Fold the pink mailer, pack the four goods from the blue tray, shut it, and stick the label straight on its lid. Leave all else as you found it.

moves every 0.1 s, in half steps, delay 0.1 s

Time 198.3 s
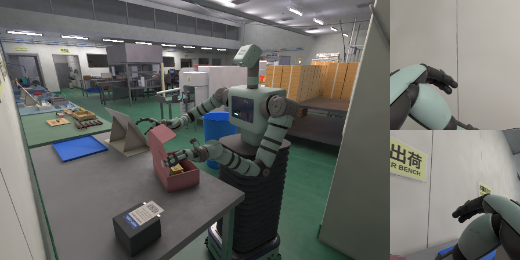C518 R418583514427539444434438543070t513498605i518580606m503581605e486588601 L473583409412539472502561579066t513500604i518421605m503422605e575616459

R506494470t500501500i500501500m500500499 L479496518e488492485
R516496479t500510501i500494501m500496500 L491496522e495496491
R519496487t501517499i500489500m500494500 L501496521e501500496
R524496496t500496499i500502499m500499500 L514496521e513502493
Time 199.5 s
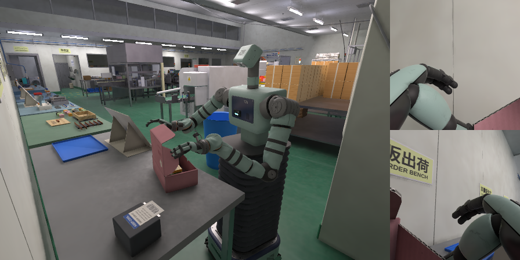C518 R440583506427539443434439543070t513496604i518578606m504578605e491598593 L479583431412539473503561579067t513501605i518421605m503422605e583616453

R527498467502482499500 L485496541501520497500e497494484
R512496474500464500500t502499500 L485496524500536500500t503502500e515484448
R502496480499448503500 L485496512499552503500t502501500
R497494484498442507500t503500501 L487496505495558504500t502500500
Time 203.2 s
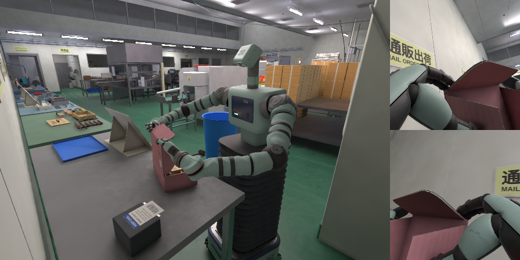C518 R447584493534539414464421450066t513501605i518581605m504578605e479576601 L469584445455539581561579496066t515499605i518420605m503422605e573579414

R533508516486500526500 L531508516489500527500t497500500
R538512516484500531500t500499500i500497500 L537512521485500531500
R540516518483500536500i500496500 L540516522483500536500t497500500i499502500
R543520519482500538500 L540522522482500538500e525548523
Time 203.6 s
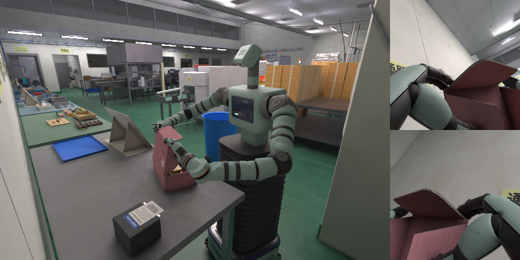C518 R454587497524536410486410460067t513500605i518581605m504578605e485584604 L477587449446536576540591486067t513500605i518419605m503422605e579586415

R543526519480498539500i499495501 L540526522482500540500i500503501
R541530519480498539500i499494501 L540530522481500541500i500504501
R538532518480498539500 L537532521481502541500
R535534515480500539500i500493501 L534534518482502538500i499505501
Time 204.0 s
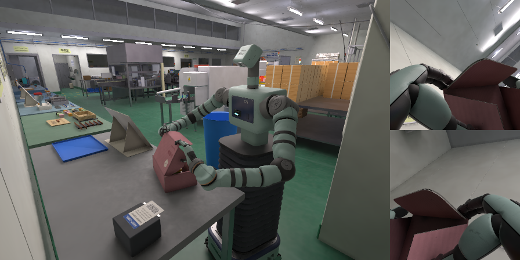C518 R462592501515530406511405472067t512499605i518580605m504578605e492593606 L484592453437529572515595474067t512500605i518420605m503422605e584595420

R531536515482500538500 L529534517483500536500
R528536513483498536500 L524536515483500536500i500505501
R523536511484498533500t500501499 L522536513484500533500i500503500
R514530510488500526500i500494500 L517528507486500526500t501493501i500504500m500502500
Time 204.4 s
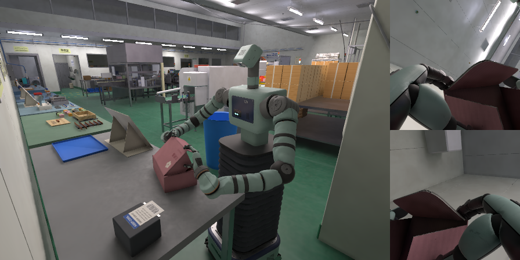C518 R467600503508520402537408484068t512498604i518579605m504578605e496599605 L490600455430520568489592462067t511501604i518421606m503422605e586600424

R503514516494500513500t501502500 L513514495492502513500t502487501i500507501m500504500
R493498517 L508498487t502484501i500510501m500505500
R487486511t501503501i499495501 L501486485t502490500i500507501m500503500
R480476505t501502501 L493476486t501496500i499506500m500503500
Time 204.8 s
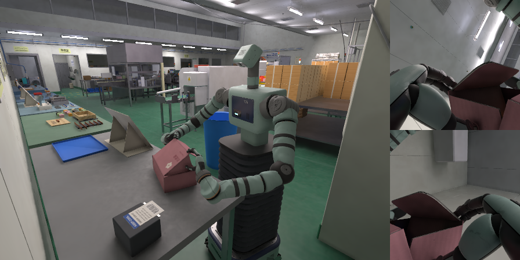C518 R466600506507518402542410487064t513500604i518576606m504578605e496599605 L491600453429518568483590459050t513488605i518425606m503426605e586599424

R475468500t500500501 L485470482t500500499m500503500
R471464497t500499500i499498500 L481466477t500511499i499497499m500496500
R471462497 L481464477t500512499i500495499m500494500
R477456502502502499500 L489470476i500494499
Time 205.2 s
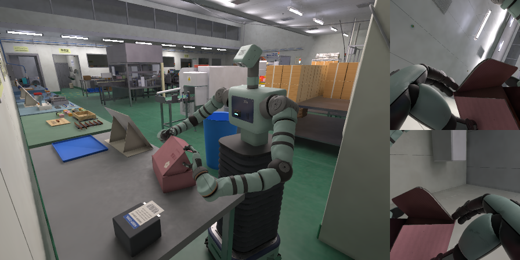C518 R460594506508518402542410487064t513500605i517575606m504578605e492595604 L487594448430519569484590459059t513495605i517423605m503424605e582596422

R490440514506504498500i500501500 L510486469i500497500
R503436520513510493500i501503500 L525502463500498500500i500499500
R513458506529520486500 L532514463496498495500i500501500
R518476490539528480500i501502500 L530522472491496486500
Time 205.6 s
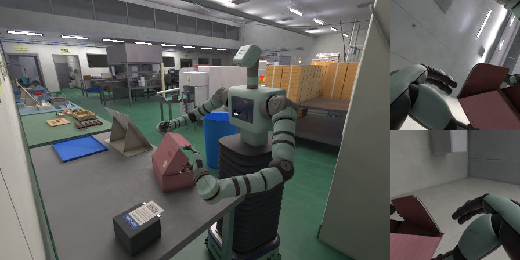C518 R459584508501530405535411472065t513500605i518577606m504578605e491588614 L490595440429520568486590458066t513500604i517421605m503422605e584593419

R517484481543532476500 L524530485482492474500
R517486481544532476500 L517538494475488466500
R519484481545532478500 L516538497472486463500
R519484481543532478500 L516538498473488461500
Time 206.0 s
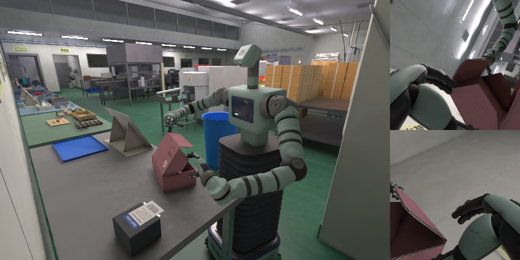C518 R462582503488561422508422438066t513500605i518578606m504578605e485568621 L495604438432548556510581443066t513500604i517421605m503422605e594589413

R515484482541532479500 L515536501474488463500
R511484483543532478500e461334450 L513530500478490468500
R509484484545532478500 L508514499487494481500
R512486481545534478500
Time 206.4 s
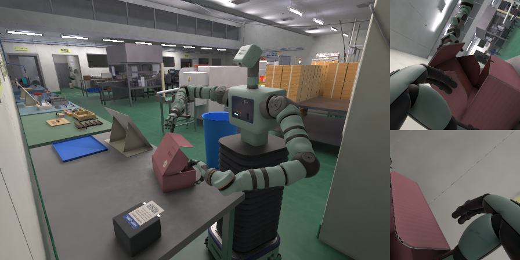C518 R465580500485584449478446418066t513500605i518578606m504578605e477534612 L497611437442570542532567433066t513500604i517421605m503422605e599583409

R518486468537542478500
R522488454531548479500 L503498501
R524490449527548480500
R527490446525550481500e502442374
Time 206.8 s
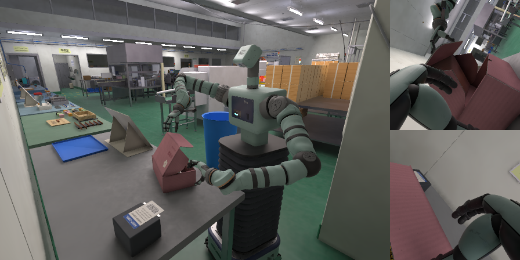C518 R469579491489597478439476425066t513500605i518578606m504578605e474518590 L497612437442570542532567433066t513500604i517421605m503422605e599582409

R527488444525550481500
R526488442523550481500
R525490444522550479500
R521490452519544483500
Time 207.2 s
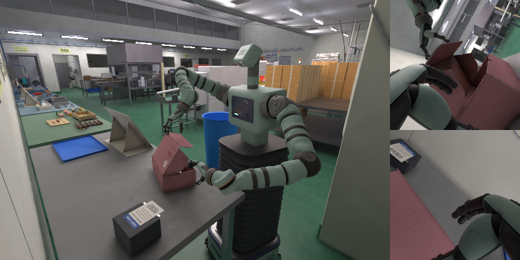C518 R473577480498600497415497448066t513500605i518578606m504578605e479507563 L497612437442570542532567433066t513500604i517421605m503422605e599582409

R514494474511524490500
R507496495
hold
hold
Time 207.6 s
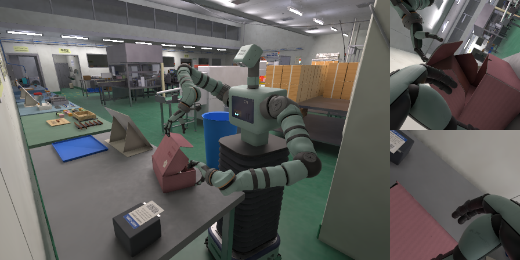C518 R475577477503600502410503457066t513500605i518578606m504578605e482506556 L497612437442570542532567433066t513500604i517421605m503422605e599582409

hold
R500504500500500500500t500501500i500501500m500499500 L495500510t500497500i500502500m500501500
R500510500500502500500t500505500i500497500m500495500 L486504520500502500500t500492500i500508500m500507500
R498510501499502498500 L483504523t500487500i500513500m500512500
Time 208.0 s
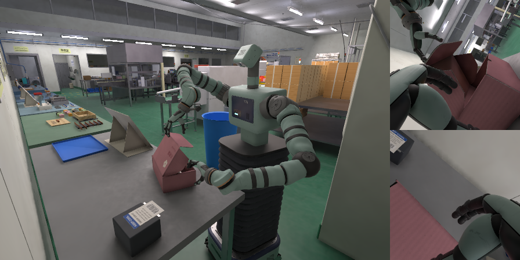C518 R475578477503600502409503458062t513502605i518577606m504576605e482506555 L495613439442570543531567433057t513495604i517426605m503425605e597583409

R497510503t500505500m500496500 L483504525500502500500t500487500i500513500m500512500
R497510503501502497500i500497500m500498500 L485502524t500488500i500512500m500512500
R499512503t500503500i500499500 L485502524t500499500i500501500m500501500
R501510502t500511500i499494500m500496500 L487504524500502500500t500492499i500505499m500502499
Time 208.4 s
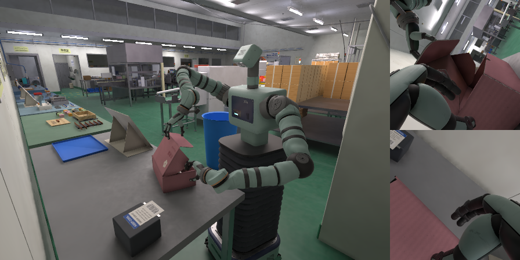C518 R474581477505600502409505459055t513506605i518574606m504573605e481508554 L491614444443570543531567432036t513485604i517437605m503436605e593585411

R499510503500502500500t500501500i500501500m500499500 L487506522t500499500i500504500m500504500
R499510503t500498500i500499500 L491508516t500497500m500505500
R499508503m500502500 L498510507t500498501m500504501
R501508504m500501500 L501512504t500492499i500504499m500501499
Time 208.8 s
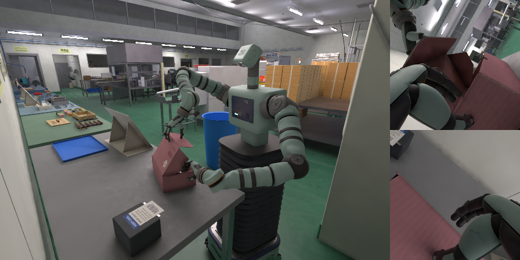C518 R474584476505600502409505460053t513507605i518573606m504572605e481510554 L490616446443570544530567432028t513481604i517442605m503441605e591586412

R504510505499500503500 L499512504t501484496i500509497m500504498
R509516507493500515500 L499508504t500501500i501500500m500500501
R512524509487500530500 Lm500499501
R511530507484500533500 Lt499508502i501500501
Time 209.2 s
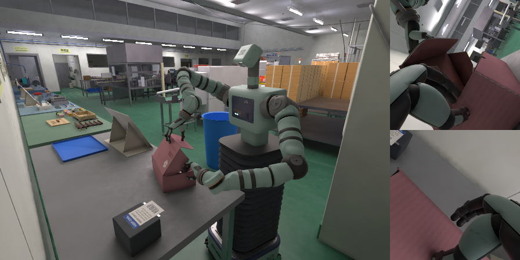C518 R475588477493600498409493460054t513506605i518572606m504572605e482510551 L490617447443569544530568433023t513476604i518440605m503441605e590587413

R510530505485500531500 Li500502501
R506530504489498523500 Li500503500
R501530504491498518500 Li500504500
R495532504496500512500 Li501505500m501501501
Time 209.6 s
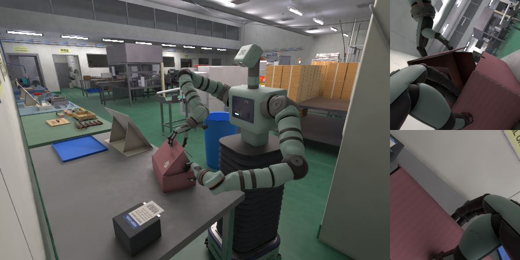C518 R476595477474596488413471460054t512506605i518572606m504572605e482514546 L490617447443569544530568433028t513480605i517439606m503440605e590587413

R492530501496502508500 Li501505500m501502501
R494528500496500508500 Li501506499
R499528503495500510500 L499506504m500502500
R506530506491500518500e502540476
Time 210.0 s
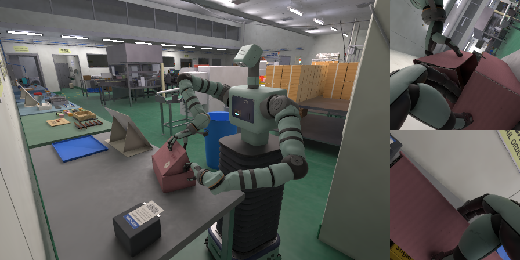C518 R475601477468594486414465462055t513505604i518573606m504573605e482520542 L490617447443569544530568433027t513480605i518440606m504441606e590587413

R513530508488500526500t500502500i500500499e496560478
R519528510490500525500t500505500i500498500m500498500e483588495 Li500506499m500502499
R521522512493500515500t500508500i500496500m500497500e469614526
R517514511503500490500m500495499e466590548
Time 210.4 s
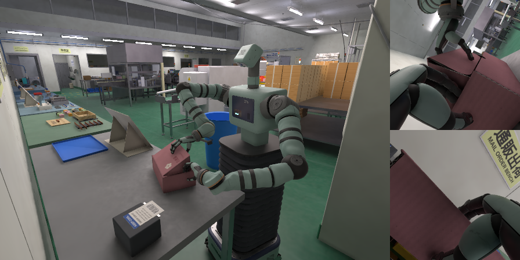C518 R479607479455587480420451464056t512507604i518575605m503575606e479537543 L490617447443569544530568433027t513480605i518440606m504441605e590587413

R512510511515500465500t501506500i500493500e474532547 L499504504
R512514509519500457500 L501498502i500507499
R511522507518500460500 L503490501
R506522504511500473500t500505500m500494500 L503482501
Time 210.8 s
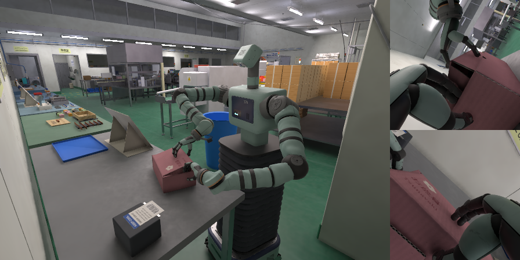C518 R482611480482598492410480460048t513510604i518570605m504572605e475541550 L490616447443570544530567432024t513480605i518444605m504443605e591587412

R504520505506500487500t500504500i500497500m500498500 L504474494m500499500
R504520505502500495500i500497500m500496501 L516456467i500499500
R503518503t500502500 L523440445499500503500i500496501
R503510503t500501500m500496500 L505430449493494511500i500495501
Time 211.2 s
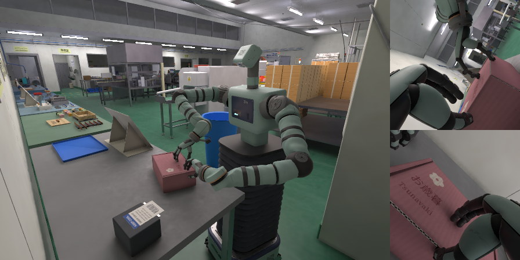C518 R482615480485599494410483460045t513512605i518569605m503571605e475544550 L493606438441569542530567432024t513480605i518444605m504442605e594581409

R501504504 L478428463487486522500
R501482508t500496500i500502500m500501500 L456426473479480531500
R500458511501496497500t500499500i500499500m500496500 L444424480475476537500e486504503
R488452508504482499500t500496500i500501500m500501500 L442422480471474538500
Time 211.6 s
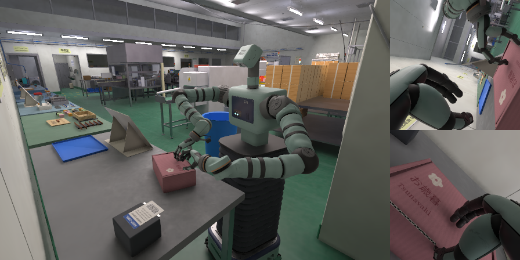C518 R482610481486599494411485457046t513511605i518569605m503569605e474541552 L482589431421558521525561425026t513480605i518442606m504442605e594578407

R477464508509466497500t500495500i500503500m500503500 L445424477468470535500
R468474505513454495500e485478554 L448428472463466528500
R463480503513448495500e488480555 L449434469461464522500
R462484501513444495500e491486548 L454442465458464519500
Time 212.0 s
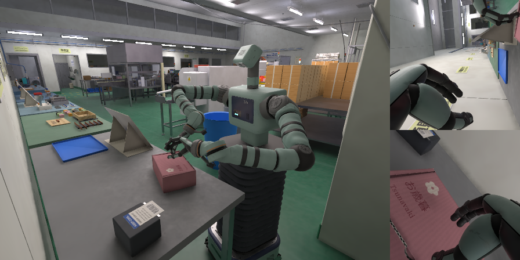C518 R476605482490599499428492431053t513507605i518572605m503573605e471535563 L471576424411544490532547418026t513480605i518442606m504442605e589572405

R460486501513444495500e496484536 L461452467456466513500
R465486502511452496500e498484524 L470466475460472508500
R471486502509460497500e499488515 L482478473465476502500e466348495
R473488501509460497500 L489486468465476498500e463378509
